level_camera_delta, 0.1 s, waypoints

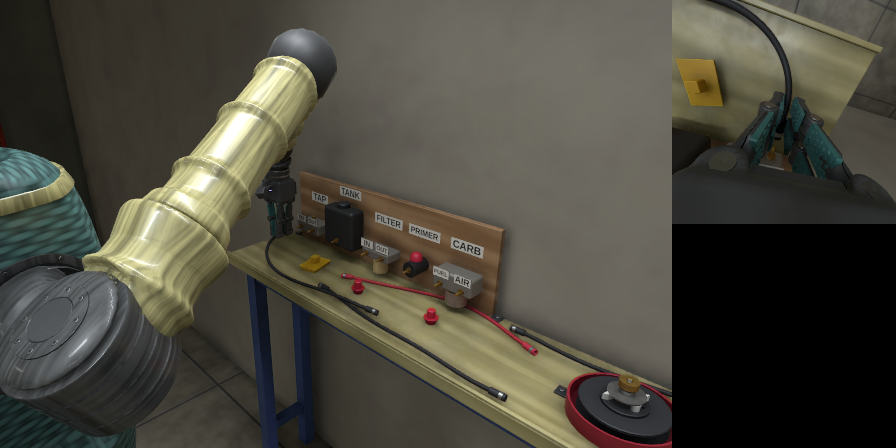R -159 492 1235, 0 100 0, -68 0 74, 12. Camera 565, -1 36 93, 100 2 0

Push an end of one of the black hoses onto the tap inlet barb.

R502500504500500500488
